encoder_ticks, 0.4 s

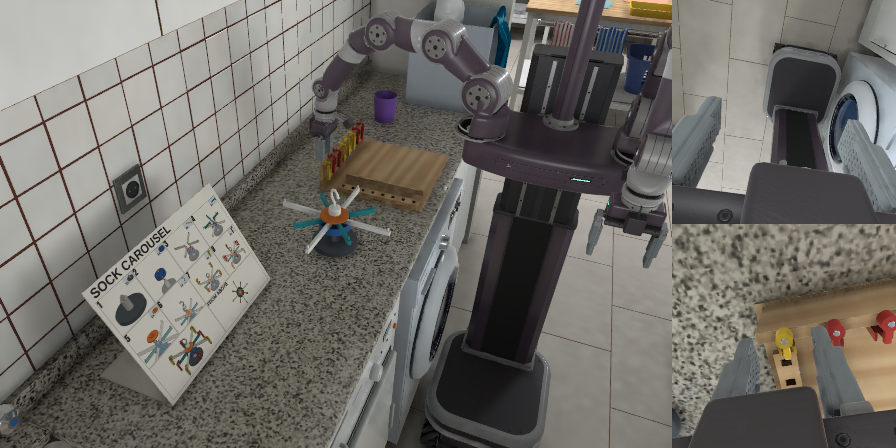R joints 101 52 25 65 1 34 -11, -28 -670 119, 1 -4 -100, -100 1 -1, 43. L joints -6 14 17 117 0 32 5, 382 156 280, 0 0 -100, 0 -100 0, 94. Torso joints 919. Base. Camera 1375 -45 971, -74 -31 -59, -39 92 0
3195,2644,2338,2791,2064,2439,1918,43,1985,2205,2246,3374,2048,2415,2111,94,919,0,0,2048

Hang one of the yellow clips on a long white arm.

3190,2674,2338,2773,2050,2429,1935,25,1985,2205,2246,3374,2048,2414,2111,94,919,0,0,2048
